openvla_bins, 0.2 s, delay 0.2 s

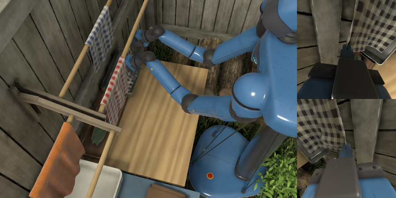R -113 -332 1675, -75 14 65, -61 -55 -57, 2. L -167 -172 1577, -75 15 65, 61 55 57, 2. Base. Camera 1423, -5 -53 -85

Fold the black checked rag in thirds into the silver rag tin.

117 131 139 129 130 126 5 117 131 139 129 130 126 5 128 128 128
